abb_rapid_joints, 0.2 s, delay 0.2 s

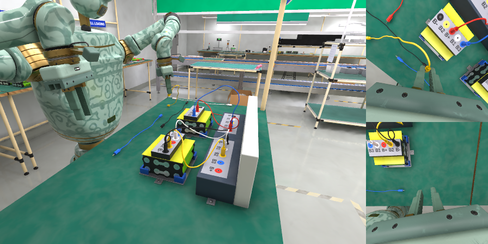R joints 133 84 -100 132 144 -121 79, 370 -347 249, 15 3 -99, 19 -98 0, 21. L joints 137 34 -119 129 127 -84 142, 398 145 188, 12 8 -99, 52 -85 0, 13. Torso joints 267. Base. Camera 752 -695 431, -29 86 -41, 95 32 1
T_ROB_R: MoveAbsJ [133.2,83.9,-99.5,132.2,143.9,-120.7,79.4], vmax, fine, tool0;
T_ROB_R: g_MoveTo 20.5;
T_ROB_L: MoveAbsJ [137.3,33.5,-119.0,128.9,127.0,-83.8,141.8], vmax, fine, tool0;
T_ROB_L: g_MoveTo 12.6;
Set_torso [266.8];
Set_base [0.0,0.0,0.0];

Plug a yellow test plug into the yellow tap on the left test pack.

T_ROB_L: MoveAbsJ [137.8,34.2,-120.8,131.0,112.0,-86.9,139.5], vmax, fine, tool0;
T_ROB_L: g_MoveTo 0.5;
